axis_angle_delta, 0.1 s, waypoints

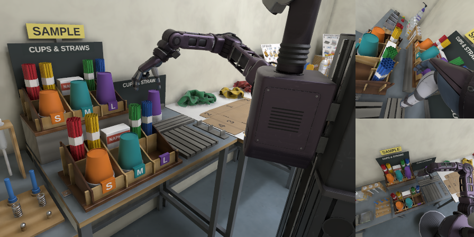R 506 -150 218, -1 1 -100, 79 61 0, 75, tips 12 -4 105, 20 83 105, 5 83 105, -8 34 56, -18 33 50. Base. Camera 127 613 452, 29 -87 -39, -94 -33 5

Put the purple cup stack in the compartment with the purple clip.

position: 2.1 -5.4 -1.0; rotation: -0.09 -0.03 -1.00 6.5; gripper: 7.5; thumb: 0.0 0.0 0.0; index: 0.0 0.0 0.0; middle: 0.0 0.1 0.0; ring: 0.0 0.0 0.0; little: 0.1 0.0 -0.1
base: 0.0 0.0 0.0
